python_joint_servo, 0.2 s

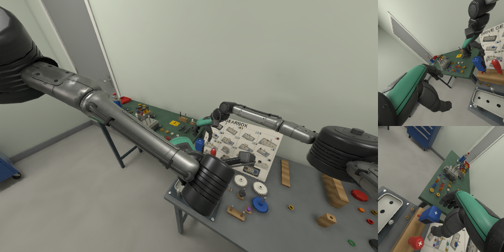R joints 78 28 -86 63 99 -51 -31, 602 -69 257, -1 -1 -100, 51 86 -1, 65, tips 15 7 124, 21 87 125, 4 87 125, -12 87 122, -28 89 109. L joints 119 12 -110 132 64 -105 137, 349 23 384, 31 16 -94, -88 -32 -34, 69, tips 15 -5 124, 24 -89 126, 6 -89 125, -10 -40 66, -21 -39 60. Torso joints 389. Base. Head 0 35. Camera 95 0 703, 81 0 -59, 0 -100 0
right.servo_j([1.365, 0.483, -1.500, 1.101, 1.728, -0.884, -0.545])
right.gripper.move(0.065)
right.move_thumb(0.015, 0.007, 0.124)
right.move_index(0.021, 0.087, 0.125)
right.move_middle(0.004, 0.087, 0.125)
right.move_ring(-0.012, 0.087, 0.122)
right.move_little(-0.028, 0.089, 0.109)
left.servo_j([2.072, 0.208, -1.928, 2.312, 1.120, -1.840, 2.384])
left.gripper.move(0.069)
left.move_thumb(0.015, -0.005, 0.124)
left.move_index(0.024, -0.089, 0.126)
left.move_middle(0.006, -0.089, 0.125)
left.move_ring(-0.010, -0.040, 0.066)
left.move_little(-0.021, -0.039, 0.060)
torso.move(0.389)
base.move(0.000, 0.000, 0.000)
head.move(0.001, 0.620)

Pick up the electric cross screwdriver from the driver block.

right.servo_j([1.366, 0.484, -1.498, 1.102, 1.729, -0.884, -0.548])
right.move_thumb(0.014, 0.007, 0.124)
left.move_thumb(0.015, -0.004, 0.124)
left.move_index(0.024, -0.088, 0.126)
head.move(0.002, 0.619)
